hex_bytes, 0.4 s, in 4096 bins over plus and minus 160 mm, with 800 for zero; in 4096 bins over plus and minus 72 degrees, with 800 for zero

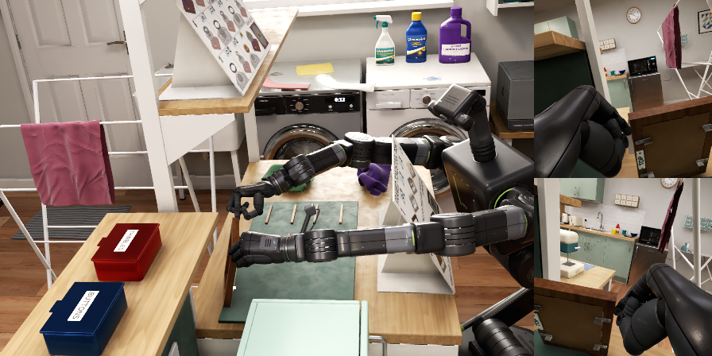R -154 808 1434, -44 74 -51, -88 -46 11, 0, tips 21 43 81, 18 46 124, 6 43 75, -10 40 66, -23 39 60. L -140 808 1273, -58 67 47, 80 57 16, 0, tips 21 -44 80, 17 -49 125, 6 -43 74, -10 -40 66, -22 -39 60. Base. Camera 975, -4 43 90, 100 9 0

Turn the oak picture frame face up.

8185B56FA80C80080AFFF80080080080080380E80080080080080080080080080087BA376DE81E801810FFF800800800800800800800800800800800800800800800800800800
